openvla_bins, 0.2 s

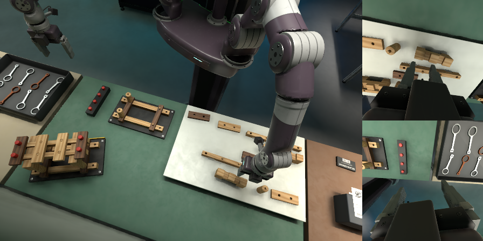R -520 -285 798, -5 47 88, -100 -6 -3, 94. L 249 207 721, -7 47 88, -95 -29 8, 38. Base. Camera 819, 5 -47 -88

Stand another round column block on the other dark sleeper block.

128 128 128 128 128 128 255 157 144 125 129 128 128 103 128 128 128
